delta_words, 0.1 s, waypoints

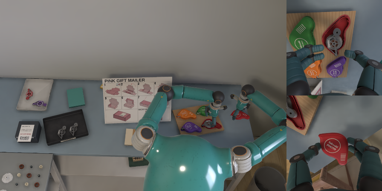R 640 1570 1095, 2 100 1, 64 -2 77, 66, tips 0 -42 145, 12 40 147, -12 43 146. L 464 1590 1057, 0 100 0, 14 0 -99, 46, tips 0 32 130, 12 -31 130, -12 -31 130. Base. Camera 1652, 2 79 62, 100 -3 0

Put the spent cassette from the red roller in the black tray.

R away 1 close 15t500512498i500490499m500491499 L right 4 down 31 away 3 ccw 1 open 1t500500500i500500500m500500500 B500500500
